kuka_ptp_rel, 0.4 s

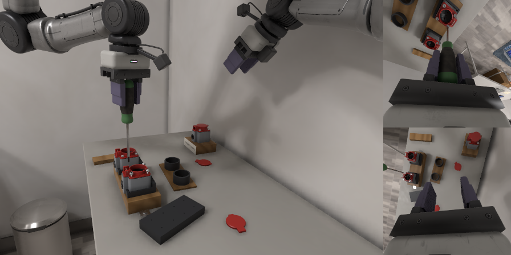R joints -19 37 -16 132 50 -62 -34, 294 -176 346, 29 60 -74, 91 -42 1, 50. L joints 17 24 -94 126 15 -103 -16, 114 45 265, 1 5 -100, -93 38 1, 29. Torso joints 691. Base. Camera -353 -271 372, 91 30 -30, 33 -94 4

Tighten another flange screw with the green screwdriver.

R: PTP_REL {A1 -0.07, A2 0.00, A3 0.00, A4 -0.03, A5 -0.01, A6 0.06, A7 -0.05}
L: PTP_REL {A1 -13.25, A2 -3.14, A3 14.52, A4 -1.61, A5 -6.04, A6 -2.92, A7 32.67}
L: GRIP(0.0)
